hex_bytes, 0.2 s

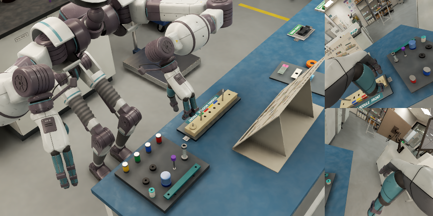R -329 819 672, 0 100 1, 30 1 -95, 119, tips 21 -14 152, 30 130 154, 6 130 155. L 4 987 1036, -1 100 0, -73 -1 68, 31, tips 21 -32 153, 34 -84 154, 9 -84 154. Base. Camera 1116, -5 68 73, 100 7 0

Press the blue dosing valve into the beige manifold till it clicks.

800800800800800800000800800800800800800800800800A5486E8157FA80480BB81800800800800800800800800800800800800
